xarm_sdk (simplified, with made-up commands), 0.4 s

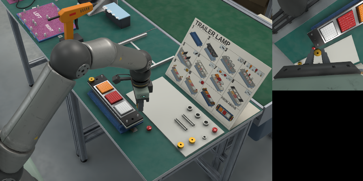R 577 73 127, 0 0 -100, 44 90 0, 24. Base. Camera 36 -634 1089, 42 57 -70, 81 -59 1
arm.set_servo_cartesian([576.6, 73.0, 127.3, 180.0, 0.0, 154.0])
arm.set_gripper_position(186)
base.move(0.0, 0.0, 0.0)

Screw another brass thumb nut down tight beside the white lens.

arm.set_servo_cartesian([573.8, 76.6, 120.7, 180.0, 0.0, 157.2])
arm.set_gripper_position(146)
base.move(0.0, 0.2, 0.0)
